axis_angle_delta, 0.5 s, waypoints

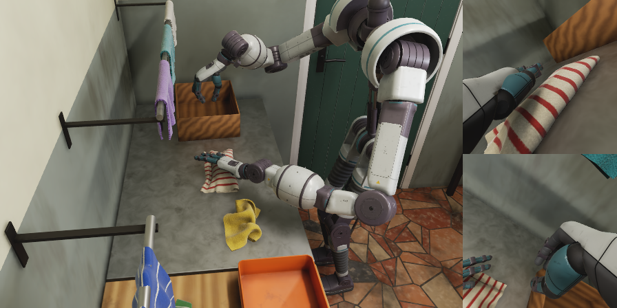R 626 -143 1084, 0 0 -100, 100 0 0, 25, tips 21 35 153, 30 80 155, 6 81 155. L 598 38 790, 36 -28 -89, -71 54 -46, 35, tips 72 -128 92, 38 -177 120, 6 -190 125. Base. Camera 666 1351 1913, -7 -79 -60, -100 10 -1

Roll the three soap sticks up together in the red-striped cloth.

right position: 0.0 0.0 0.0; rotation: -0.85 0.49 0.19 0.3; gripper: 2.5; thumb: 0.0 -0.1 0.0; index: 0.0 0.1 0.0; middle: 0.0 0.0 0.0
left position: 0.0 -0.4 -1.0; thumb: 0.0 0.0 0.1; index: 0.0 0.0 0.0; middle: 0.0 0.0 0.0
base: 0.0 0.0 0.0
